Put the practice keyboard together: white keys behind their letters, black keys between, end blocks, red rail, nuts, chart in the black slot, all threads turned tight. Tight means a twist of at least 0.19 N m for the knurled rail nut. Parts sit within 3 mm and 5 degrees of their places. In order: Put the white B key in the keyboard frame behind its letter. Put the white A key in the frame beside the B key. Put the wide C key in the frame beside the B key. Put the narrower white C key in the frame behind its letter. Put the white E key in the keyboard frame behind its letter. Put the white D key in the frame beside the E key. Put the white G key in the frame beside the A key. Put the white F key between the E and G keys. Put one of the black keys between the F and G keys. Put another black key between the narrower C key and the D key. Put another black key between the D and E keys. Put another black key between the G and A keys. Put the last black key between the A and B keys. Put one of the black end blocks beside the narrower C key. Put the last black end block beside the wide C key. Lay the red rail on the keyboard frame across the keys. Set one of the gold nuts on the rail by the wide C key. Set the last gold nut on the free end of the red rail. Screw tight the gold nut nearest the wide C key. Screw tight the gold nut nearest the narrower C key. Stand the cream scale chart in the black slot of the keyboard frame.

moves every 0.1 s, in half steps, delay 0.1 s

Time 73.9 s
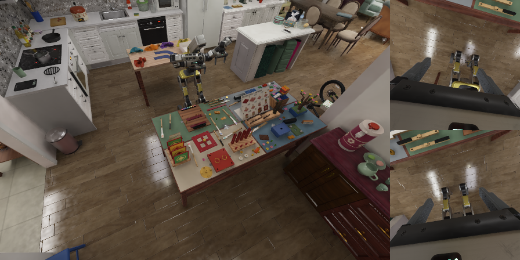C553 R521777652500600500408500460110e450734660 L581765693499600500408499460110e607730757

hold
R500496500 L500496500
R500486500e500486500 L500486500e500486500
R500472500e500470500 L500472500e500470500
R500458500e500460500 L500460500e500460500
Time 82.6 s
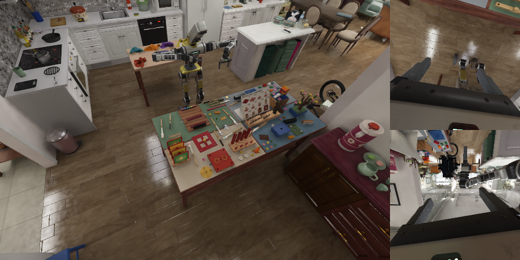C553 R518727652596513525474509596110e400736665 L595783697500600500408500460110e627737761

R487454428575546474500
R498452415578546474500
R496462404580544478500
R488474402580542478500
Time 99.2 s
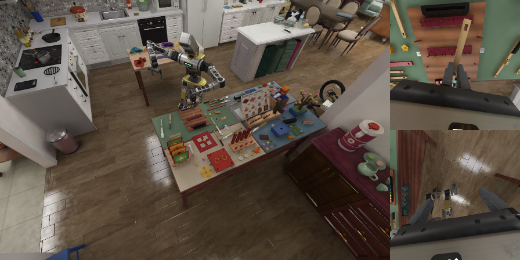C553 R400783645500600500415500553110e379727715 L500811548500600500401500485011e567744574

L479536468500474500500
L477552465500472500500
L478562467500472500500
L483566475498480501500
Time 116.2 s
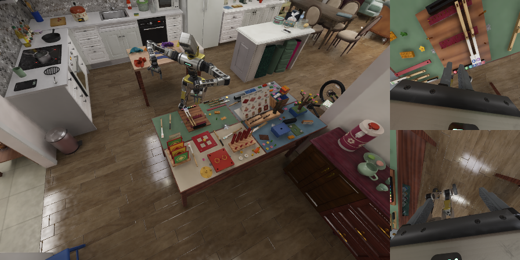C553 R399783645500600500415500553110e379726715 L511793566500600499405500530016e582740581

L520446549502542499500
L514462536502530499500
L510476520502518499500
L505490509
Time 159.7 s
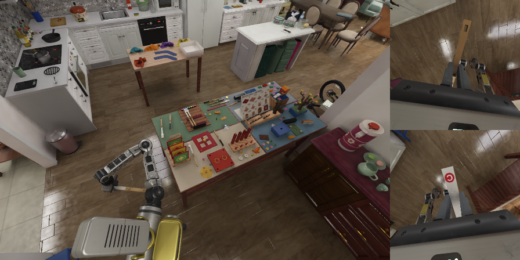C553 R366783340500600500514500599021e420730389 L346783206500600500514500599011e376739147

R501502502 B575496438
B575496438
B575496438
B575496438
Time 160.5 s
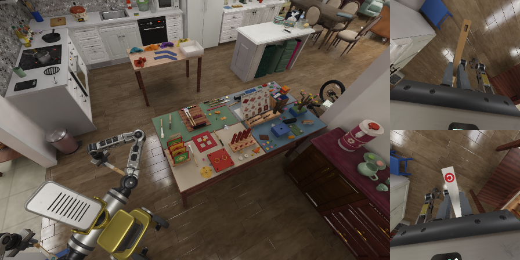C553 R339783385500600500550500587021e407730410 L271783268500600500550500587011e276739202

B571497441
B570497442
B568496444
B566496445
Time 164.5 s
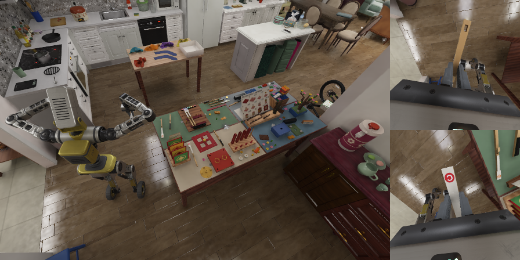C553 R365783502500600500600500500021e419731454 L230783503500600500600500500011e174739458

R502500499 B564495422
B565496421
B564496422
B562495424
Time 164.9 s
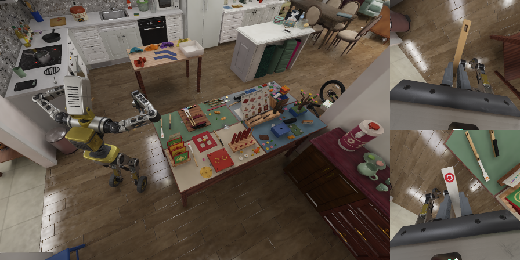C553 R387783512500600500597500476021e429731452 L256783545500600500597500476011e192739515

B560495427
B557496431
B552497436
B546498443
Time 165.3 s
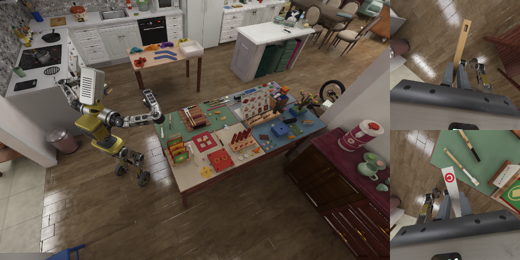C553 R409783515500600500590500456021e437731448 L288783576500600500590500456011e218739560

R499500498 B539498451
B532499460
B525499470
L496500498 B517500480
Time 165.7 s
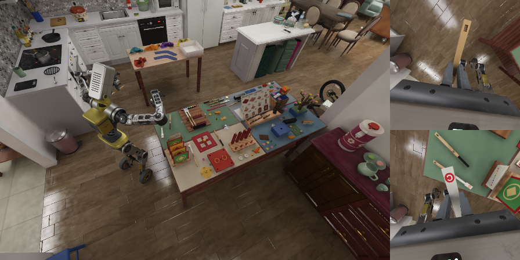C553 R422784515500600500583500445021e441731445 L310783590500600500583500445011e238739584

R498498501 B508500490
L496498498
B501500500
B502500499
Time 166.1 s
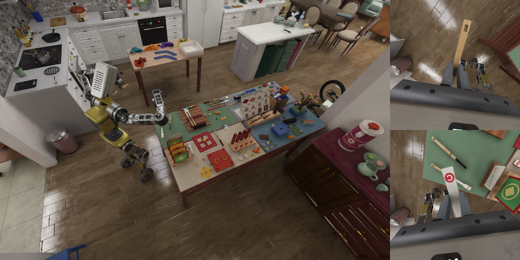C553 R423783515500600500582500443021e441730445 L312783592500600500582500443011e241739587

B504500498
B505500497
B506500497
B507500497
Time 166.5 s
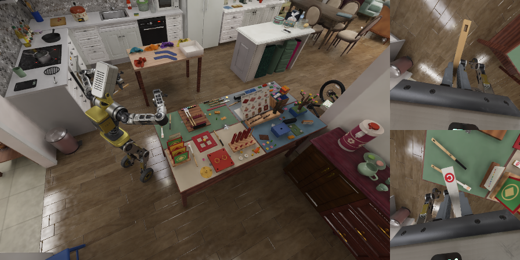C553 R425783516500600500582500443021e442730446 L314783593500600500582500443011e243739589

B507500496
B508500495
B509500495
B509500495
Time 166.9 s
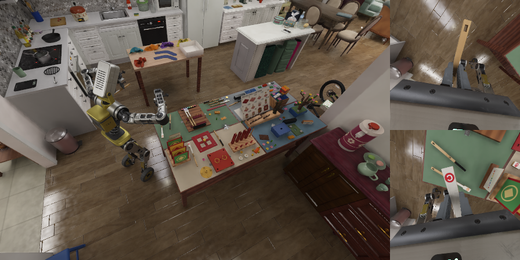C553 R427783517500600500581500442021e444730447 L318783596500600500581500442011e246739593

B510500495
B510500495
B510500494
B510500494
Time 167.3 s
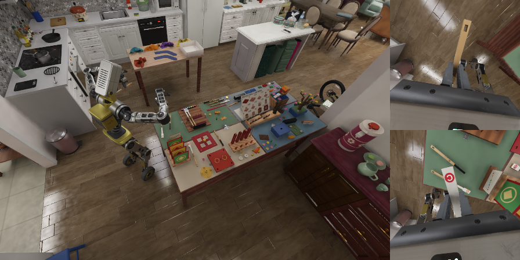C553 R430783519500600500580500440021e446730449 L322783600500600500580500440011e251739597

B511500494
B511500494
B510500495
B510500495
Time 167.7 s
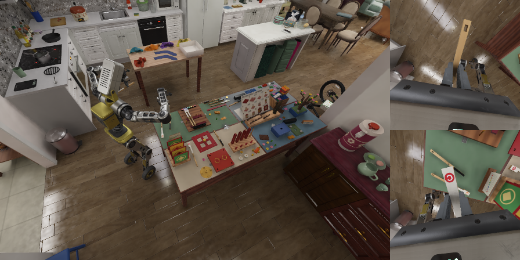C553 R434783521500600500579500439021e448730450 L327783604500600500579500439011e255739602

B509500495
B509500495
B508500496
B507500496
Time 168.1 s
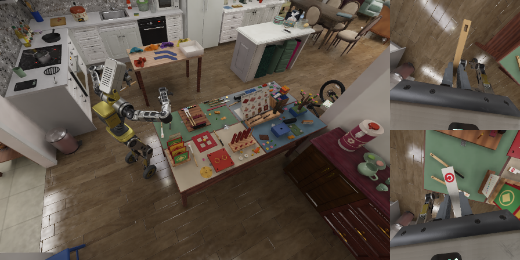C553 R437783523500600500578500438021e449730451 L331783607500600500578500438011e259739607

B506500496
B505500497
B504500498
B504500498
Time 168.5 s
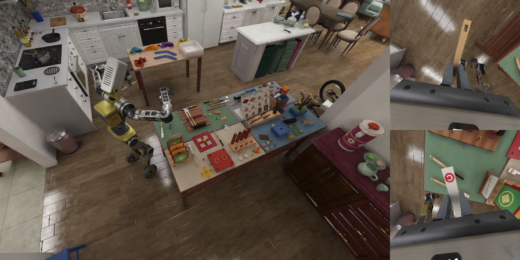C553 R438783523500600500578500437021e450730452 L333783609500600500578500437011e262739609

hold
hold
hold
hold
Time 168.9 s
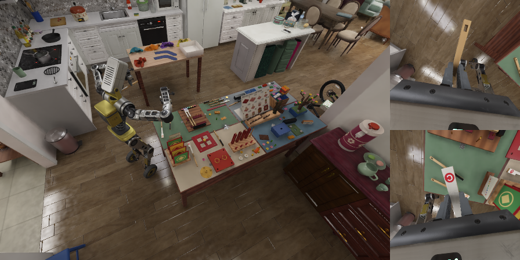C553 R439783523500600500578500437021e451730452 L334783609500600500577500437011e263739610

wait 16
R501500502
R506504506500496500500
R514512512500488500500
R526524524500480500500
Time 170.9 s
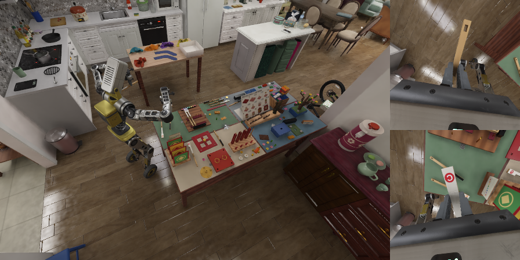C553 R440784524500600500579500439021e451731453 L334783609500600500577500437011e263739610

R538534536500470500500
R551544546500460500500
R559552556500454500500
R564556560500450500500e510508564
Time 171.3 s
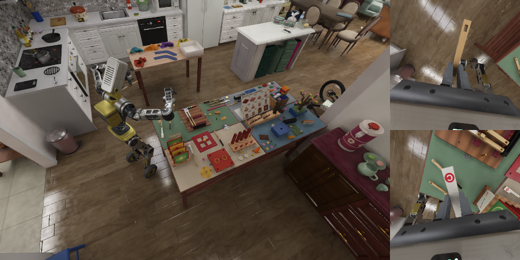C553 R449792533500600500592500461021e454732463 L334783609500600500577500437011e263739610

R564556560500450500500e508510568
R564556560502450499500e506518569
R567558560502450499500e504526572
R567558560501450497500e500532574
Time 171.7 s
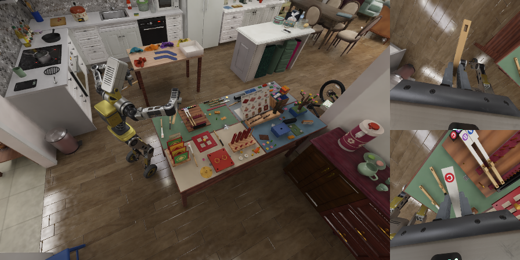C553 R463805546499600500600501498021e455736478 L334783609500600500577500437011e263739610

R563558558501450497500e496536579
R554560551500456500500
R544564541500466500500
R529568529502478499500
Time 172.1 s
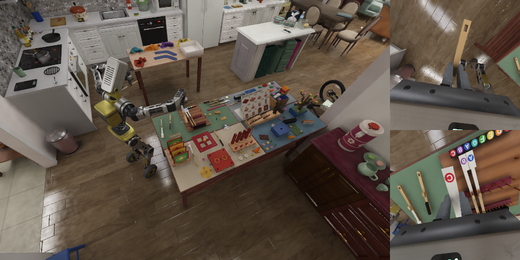C553 R476818558499600499595501533021e453745494 L334783609500600500577500437011e263739610

R516566516502486499500
R507550508
R503532501
R500516500
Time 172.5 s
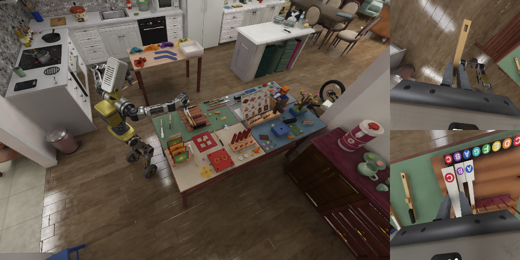C553 R479831561499600500591501541021e452753499 L334783609500600500577500437011e263739610

hold
hold
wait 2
R500502500
R500506500499500498500
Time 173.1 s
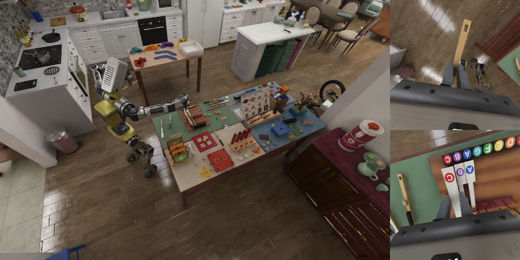C553 R479833561500600500591500541021e451753499 L334783609500600500577500437011e263739610

R500508500
R500510500
R500510500
R500510500
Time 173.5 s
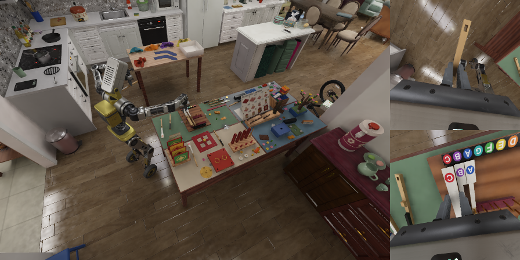C553 R479835561500600500591500541021e451754500 L334783609500600500577500437011e263739610

R500510500
R500510500
R500510500
R500512500
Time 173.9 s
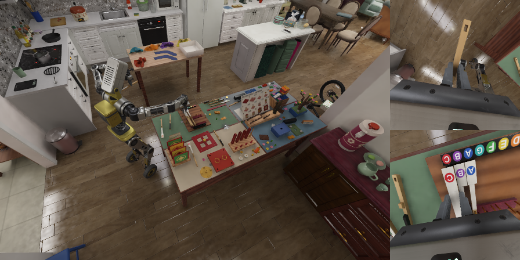C553 R479837561500600500591500541021e451756500 L334783609500600500577500437011e263739610

R500512500
R500510500
R500508500
R500508500
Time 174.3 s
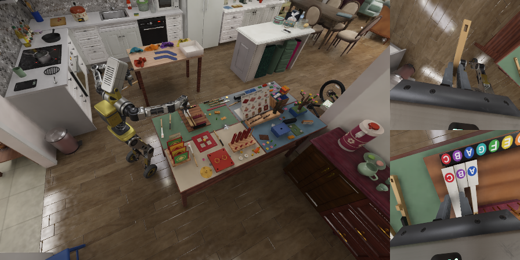C553 R479839561500600500591500541021e451757501 L334783609500600500577500437011e263739610

R500506500e499500505
Re500496507
R500500500500500500510
R500500500500500500505
